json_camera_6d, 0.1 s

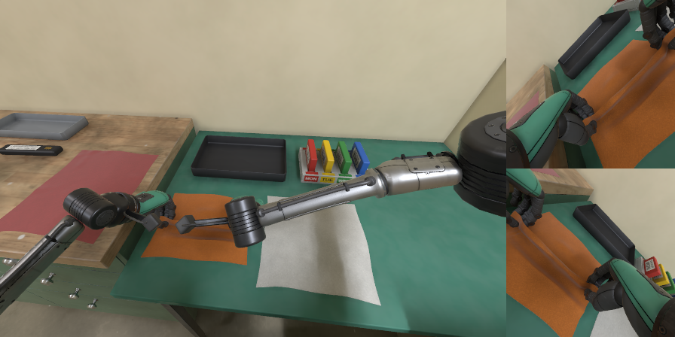R -30 154 531, 2 73 68, -7 -68 73, 0, tips 16 44 122, 21 59 125, 4 57 125, -12 53 121, -28 55 110. L -237 147 564, 0 73 68, -29 65 -70, 2, tips 16 -43 120, 21 -59 124, 4 -62 124, -12 -60 121, -28 -62 109. Base. Head 6 38. Camera 1351, -1 -74 -67
{"right": {"position": [-0.030, 0.154, 0.531], "rotation": [-0.997, 0.066, -0.037, -0.072, -0.679, 0.731], "gripper": 0.000, "thumb": [0.016, 0.044, 0.122], "index": [0.021, 0.059, 0.125], "middle": [0.004, 0.057, 0.125], "ring": [-0.012, 0.053, 0.121], "little": [-0.028, 0.055, 0.110]}, "left": {"position": [-0.237, 0.147, 0.564], "rotation": [0.956, 0.200, -0.216, -0.295, 0.651, -0.699], "gripper": 0.002, "thumb": [0.016, -0.043, 0.120], "index": [0.021, -0.059, 0.124], "middle": [0.004, -0.062, 0.124], "ring": [-0.012, -0.060, 0.121], "little": [-0.028, -0.062, 0.109]}, "base": [0.000, 0.000, 0.000], "head": [0.099, 0.661]}

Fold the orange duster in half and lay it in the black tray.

{"right": {"position": [-0.030, 0.154, 0.531], "rotation": [-0.997, 0.066, -0.037, -0.072, -0.679, 0.730], "gripper": 0.000, "thumb": [0.017, 0.053, 0.119], "index": [0.020, 0.050, 0.122], "middle": [0.004, 0.054, 0.124], "ring": [-0.012, 0.053, 0.121], "little": [-0.028, 0.055, 0.110]}, "left": {"position": [-0.238, 0.148, 0.563], "rotation": [0.956, 0.200, -0.217, -0.295, 0.650, -0.700], "gripper": 0.000, "thumb": [0.016, -0.046, 0.119], "index": [0.021, -0.055, 0.122], "middle": [0.004, -0.059, 0.123], "ring": [-0.012, -0.059, 0.121], "little": [-0.028, -0.060, 0.109]}, "base": [0.000, 0.000, 0.000], "head": [0.098, 0.658]}
